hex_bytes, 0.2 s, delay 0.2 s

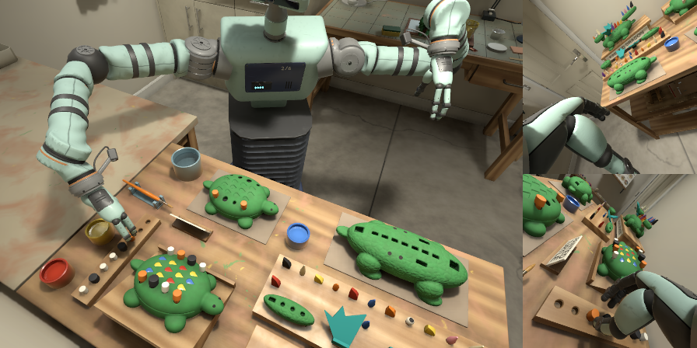R -295 572 343, 5 100 -5, 69 -7 -72, 23, tips 13 22 104, 21 58 106, 5 58 105. L 425 425 626, 0 100 0, -7 0 100, 81, tips 13 10 103, 18 -89 104, 3 -90 105. Base. Camera 632, 1 74 67, 100 -2 0

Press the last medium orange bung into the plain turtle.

80780488C800800800D4A8008008008008008008007F4800800800800800800800000800800800800800800800800800800800800
